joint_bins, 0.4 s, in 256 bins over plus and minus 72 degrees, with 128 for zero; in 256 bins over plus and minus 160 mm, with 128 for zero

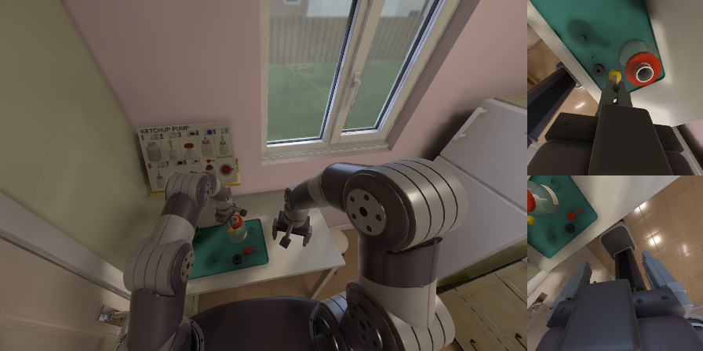R joints -12 -1 19 127 1 35 31, 318 -131 396, 0 1 -100, -33 -94 -1, 94. L joints -10 46 21 80 0 33 65, 505 111 227, 0 0 -100, 82 -57 0, 10. Torso joints 897. Base. Camera 25 -8 979, 73 -7 -68, -10 -99 0

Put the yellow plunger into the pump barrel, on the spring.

128 128 128 128 128 128 128 255 127 141 115 106 128 149 158 1 128 128 128 128
